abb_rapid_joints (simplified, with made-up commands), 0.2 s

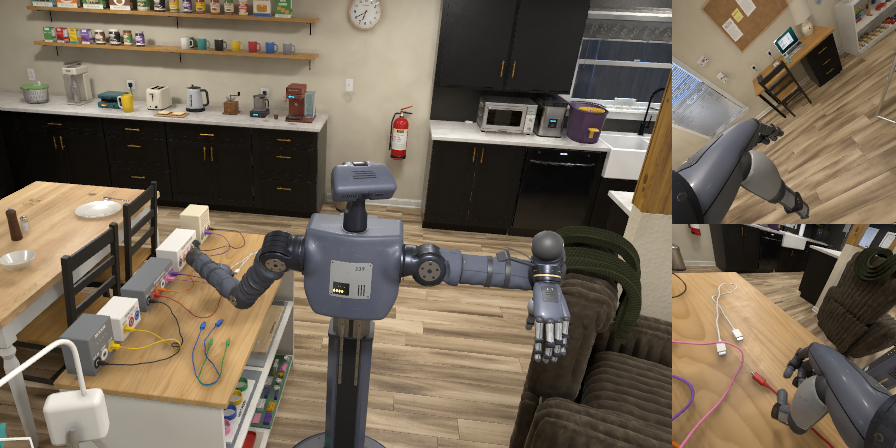R joints -24 26 134 63 -41 -94 116, -378 -575 53, -32 -17 -93, -47 88 0, 8, tips 18 31 106, 18 64 108, 6 44 74, -10 40 66, -22 39 59. L joints 8 88 34 111 90 -95 20, 410 452 472, 0 0 -100, -100 0 0, 96, tips 15 12 123, 21 -106 124, 4 -106 125, -13 -107 122, -28 -104 102. Torso joints 803. Base. Camera 1430 78 1198, -90 -9 -42, -11 99 4
T_ROB_R: MoveAbsJ [-24.3,26.1,133.6,63.0,-40.8,-94.5,116.0], v10, fine, tool0;
T_ROB_R: g_MoveTo 8.2;
T_ROB_R: Set_thumb [17.5,30.5,106.3];
T_ROB_R: Set_index [18.0,63.7,108.0];
T_ROB_R: Set_middle [5.9,43.8,74.4];
T_ROB_R: Set_ring [-10.0,40.4,66.3];
T_ROB_R: Set_little [-21.6,39.1,59.3];
T_ROB_L: MoveAbsJ [8.0,88.1,34.1,111.3,90.3,-95.3,20.3], v10, fine, tool0;
T_ROB_L: g_MoveTo 96.0;
T_ROB_L: Set_thumb [15.0,12.0,123.1];
T_ROB_L: Set_index [21.1,-105.7,124.2];
T_ROB_L: Set_middle [4.0,-106.2,125.3];
T_ROB_L: Set_ring [-12.6,-106.9,121.5];
T_ROB_L: Set_little [-28.2,-104.4,102.2];
Set_torso [803.1];
Set_base [0.0,0.0,0.0];

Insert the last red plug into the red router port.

T_ROB_R: MoveAbsJ [-27.0,25.0,131.6,59.7,-37.1,-94.2,119.1], v80, fine, tool0;
T_ROB_R: Set_thumb [17.6,29.6,106.6];
T_ROB_R: Set_index [17.9,63.4,107.9];
T_ROB_R: Set_middle [5.8,43.9,74.6];
T_ROB_R: Set_ring [-10.0,40.4,66.4];
T_ROB_R: Set_little [-21.4,39.1,59.3];
T_ROB_L: MoveAbsJ [8.0,88.3,34.0,111.2,90.4,-95.2,20.3], v10, fine, tool0;
